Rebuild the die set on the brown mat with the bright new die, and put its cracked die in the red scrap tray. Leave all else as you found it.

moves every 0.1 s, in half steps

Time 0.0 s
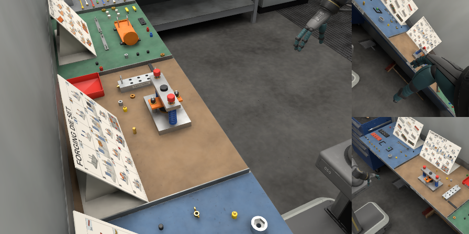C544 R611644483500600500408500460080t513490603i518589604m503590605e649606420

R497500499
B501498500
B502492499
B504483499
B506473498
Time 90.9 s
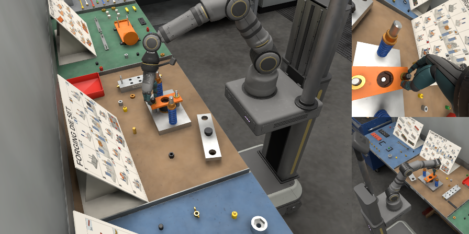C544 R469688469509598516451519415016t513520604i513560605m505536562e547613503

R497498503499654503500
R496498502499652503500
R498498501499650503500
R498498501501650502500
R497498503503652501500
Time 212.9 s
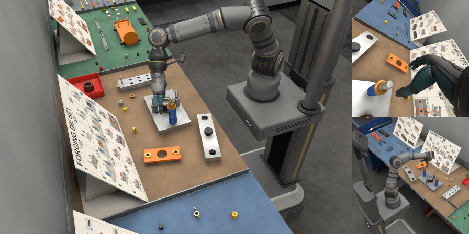C544 R480672441500600501486501401068t512499604i520580606m506580606e558613476

R496526341497454499500
R496554354497454499500
R498584386497468499500
R497600422e466558456
R498596459498494501500e483538468
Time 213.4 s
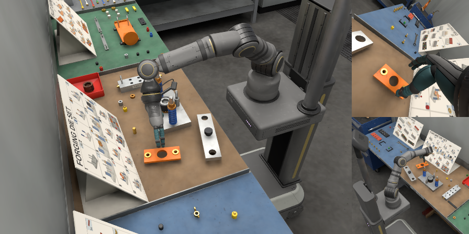C544 R479685416501600501510501400068t512499604i520580606m506580606e547626465

R499578483e492526477
R498550496
hold
hold
hold
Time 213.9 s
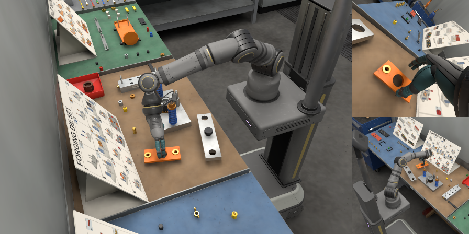C544 R479694415500600500510500401068t512499604i520580606m506580606e546630462

hold
R501518502
R501536502
R501548502
R499546503
R499538503
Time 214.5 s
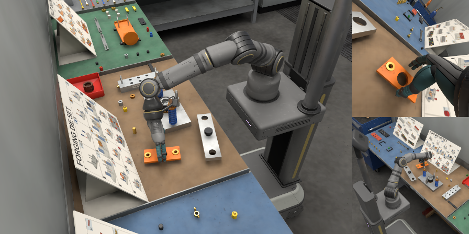C544 R479700415500600500510500401068t512499604i520580606m506580606e545631461

R501530502t500503500i500498500m500498500
Rt500505500i500496500m500495500
Rt500505500
R498502501t500505500i501496500m500495500
Rt500505500i501496500m500495500
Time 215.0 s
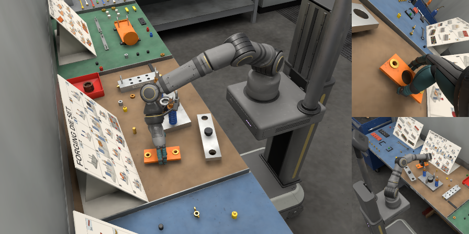C544 R479704415500600500510500401058t513504605i520576606m506575606e545633461

Rt500505500i500496500m500495500
Rt500499500i500496500m500495500
Rt500499500i500496500m500500499
Ri500496500
Rt500507500i500499500m500497499
Rt501517499i499495500m500492499
Rt501526497i499490499m499488498
Rt501526496i499488499m499487498
Rt501526496i499487499m499486498
hold
R501484502
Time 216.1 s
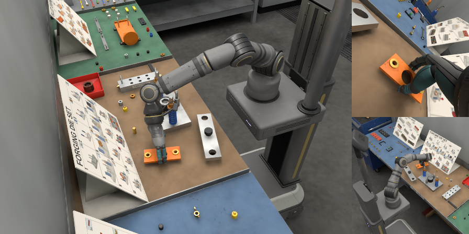C544 R479704415500600500510500401050t513507605i520570606m505570605e544633460

R499460503
R499430503
R501408502
R499384503498498501500e513474514
R502364508500496500500
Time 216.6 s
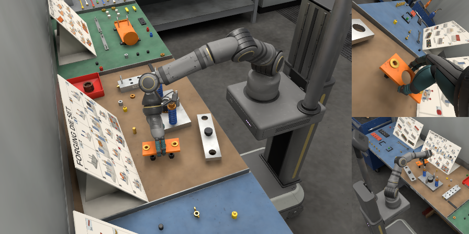C544 R479691415500600500510500401050t513507605i520570606m505570605e546629463

R501352530500492500500
R502356565500490500500
R501384606499486498500
R501422639499484498500
R502458660500482500500e504468551
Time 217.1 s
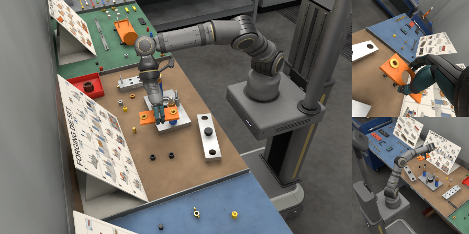C544 R479666428500600500518500402050t513507605i520570606m505570605e548622471

R504482670500482500500
R503498673500482500500
R503508673501482497500
R503532658501482497500
R502562627502486499500
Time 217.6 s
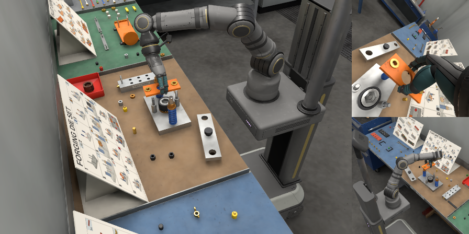C544 R480665462500600500530500404050t513507605i520570606m505570605e547617481

R502584585500488500500e478510506
R501588546
R501568522
hold
R501514502
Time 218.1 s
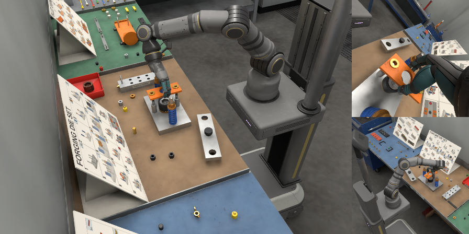C544 R481681473500600500535500406050t513507605i520570606m505570605e544619481

hold
hold
hold
hold
R501500502501500502500
R501504502502498504500
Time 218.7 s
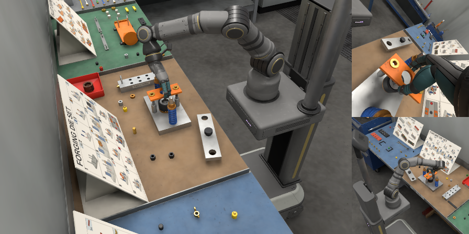C544 R481681473499600500535500406050t513507605i520570606m505570605e544619481

R501506502
R501506502
R501506502
R501508502
R501508502
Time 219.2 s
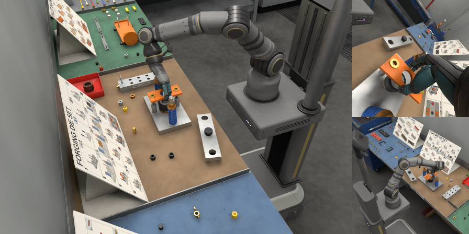C544 R481683473498600501535501406050t513507605i520570606m505570605e544619481

R500508500
R500508500
R500508500
R501508502
R501506502
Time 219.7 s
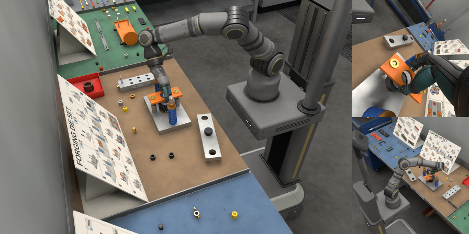C544 R481686473498600501535501406050t513507605i520570606m505570605e544620481

R501508502
R498508501
hold
hold
hold
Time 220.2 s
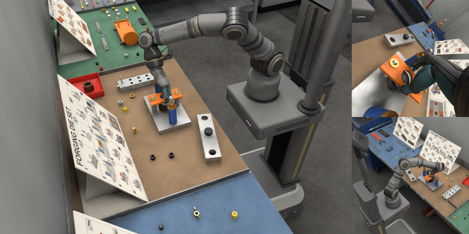C544 R481687473498600501535501406050t513507605i520570606m505570605e543620480

hold
hold
Rt500526496m501487497
R503496501
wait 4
R500502500
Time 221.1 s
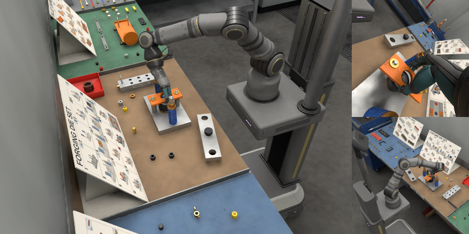C544 R481687473498600501535501406050t512507605i520570606m506570605e543620481

R500506500
R500508500
R500508500
R501508502
R501510502
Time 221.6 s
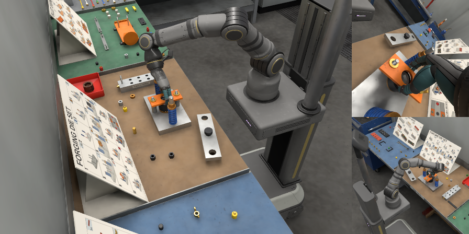C544 R481689473498600501535501406050t512507605i520570606m506570605e543620480

R500510500t502526496
R500512500
R500496500
hold
hold
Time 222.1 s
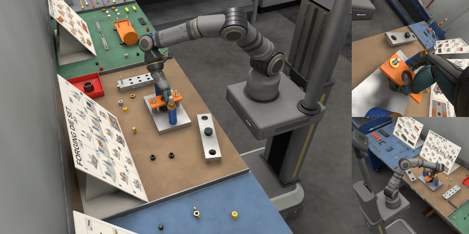C544 R481690473498600501535501406050t513507605i520570606m506570605e543620480

hold
hold
hold
hold
R503496501500500504500
R503498501497500508500
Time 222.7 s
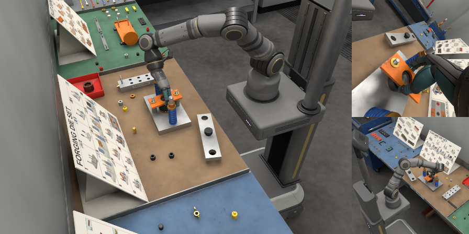C544 R481690473497600501535501406050t513507605i520570606m506570605e543620480

R503498501497500508500
R503500501497500508500
R501502502498500505500
R501502502498500505500
R501504502
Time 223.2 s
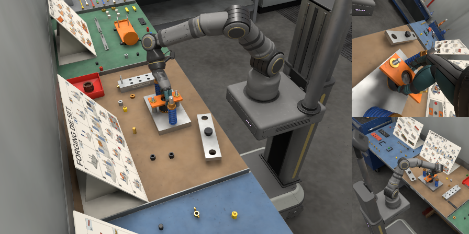C544 R481690473493600499535501406050t513507605i520570606m506570605e544619481

R501504502
R501504502
R501504502
hold
R501502502t502527495m499486496
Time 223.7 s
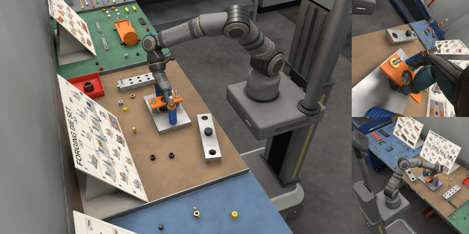C544 R481692473492600499535501406050t513507605i520570606m506570605e544619481

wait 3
R500500500t502520497i499491499m499490497
Rt500507500i500497500m500496500
Rt500499500i500501500m500501500
Rt500499500i500501500
Rt500499500i500502500m500502500
R501496502t500499500i500503500m500502500
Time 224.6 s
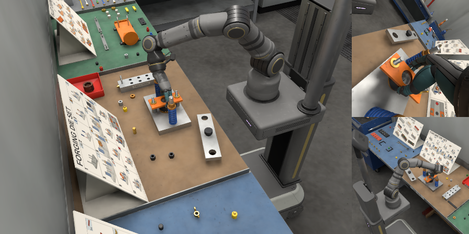C544 R481692473492600499535501406055t513504604i520572606m506572605e544619481

R501480502t500495500i500506500m500506500
R500462500t500494500i500507500m500508500
R498450501
R498452501t500498500
R500466500
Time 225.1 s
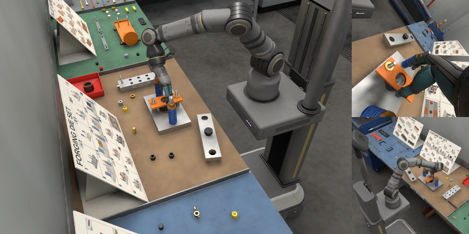C544 R481685473492600499535502406069t512498604i520579606m506580605e546617482

R500482500
hold
hold
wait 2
Rt500499500i499502500m499495499
Rt500497500i497505500m499478493
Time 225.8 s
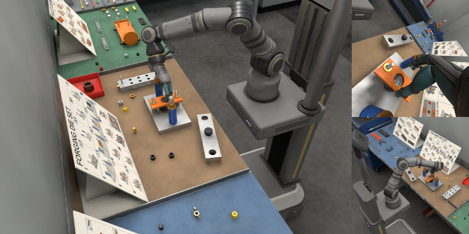C544 R481683473492600499535502406068t512498604i519581606m505577605e547617482

Rt500494499i494508499m499461475
Rt500493499i494507498m500465462
Rt500494499m501481467
hold
Rm500499493
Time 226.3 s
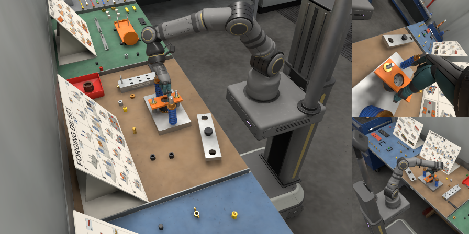C544 R481683473492600499535501406061t512489603i513589604m505537564e547617482

hold
R498494501t501503501i500492502
R498470496499502498500t501508501i500487501
R496444486499504498500t500511501i500485501
R491426453501508497500t500512500i500488500e514494491
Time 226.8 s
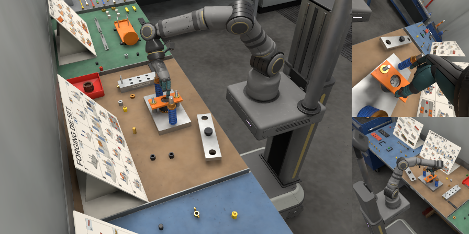C544 R481678472493600499534501406044t513499605i513574605m505537562e547616483

R486424414501512497500t500512500i500488500e510500480
R481444374500514496500t500512500i500488500e504512465
R477470352500516496500t500513500i500490500e493522457
R475488342500516496500t500511500i500495500e484534450
R475500337500518496500t500501500i500497500
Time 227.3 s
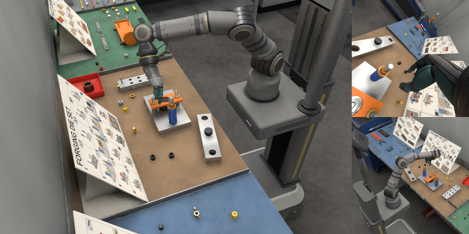C544 R476669446496600501524502403020t513516605i513561605m505537562e547619476

R474510336498518496500t500507499i501489498m500500499
R477526341497518495500t500502500i500499500m501500500
R479560360498518496500t500506499i500495499
R483594387498516496500t500501501i499505501m500500501
R488618426499512498500
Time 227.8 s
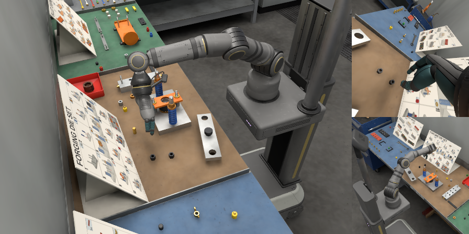C544 R472679417500600501513501401014t513520604i513557605m505537562e541630467

R492622460497508499500t500499500e492542468
R496608486497506499500i500501500
R497582499
R499550503
R499524503
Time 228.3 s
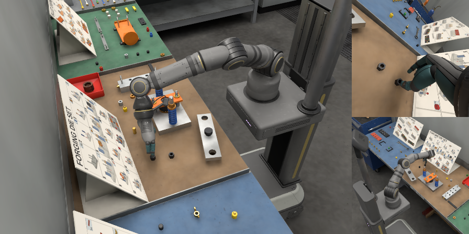C544 R471697414500600500509500400016t513519604i513559605m505537562e539637462

hold
hold
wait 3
R495512504500508500500
R494526505500514500500
R494536505
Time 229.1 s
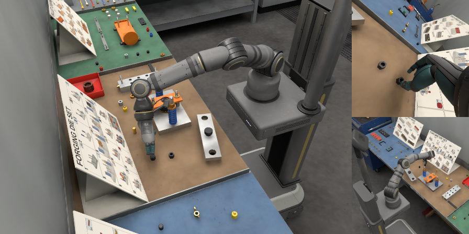C544 R471700414500600500506500400016t513519604i513559605m505537562e539637462

R495538504500508500500
R497534503
R499528503t500502500i500497500
Rt500504500i500495500
Rt500504500i500495500
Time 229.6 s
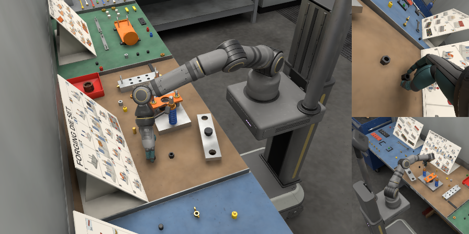C544 R470706415500600500503500400013t513521604i513557605m505537562e539638461

Rt500504500i500495500
Rt500503500i500495500
Rt499503500i500494500
Rt499503500i500494500
Rt500502500i500497499
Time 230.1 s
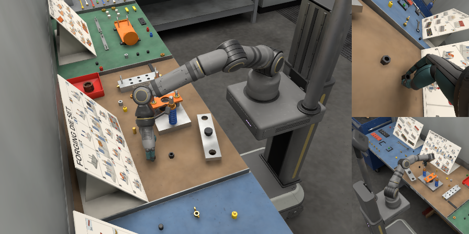C544 R470706415500600500503500400007t512524605i513551606m505537562e539638461

Rt501506498i501494497m500500498
Rt502511497i502490496m500500497
hold
Rt501511497i502490497m500500497
hold
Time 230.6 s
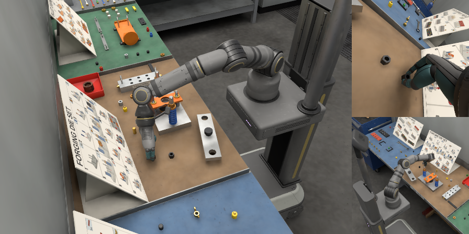C544 R470706415500600500503500400006t513525604i514550605m505537559e539638461

R499488503m500500497
R499464503
R499440503
R501422502m500500498
R509410514500498500500
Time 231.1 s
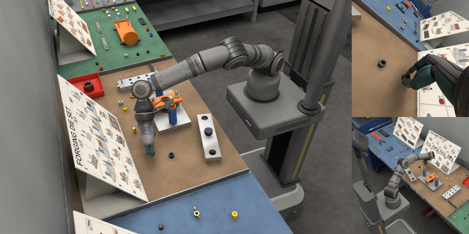C544 R470699415500600500503500400005t513525604i514550605m505537556e540636462

R518396534500494500500e525454517
R529386557500490500500t502510497m500500498
R540382576500486500500
R547388591500482500500
R554396603502476499500
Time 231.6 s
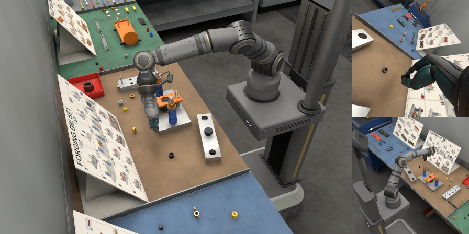C544 R476677425499600500509500400005t514525604i514550606m505537554e547624468

R560418615501464497500
R563442627501452497500
R547468635501440497500e505478540
R516484634502428499500
R472500621502424499500
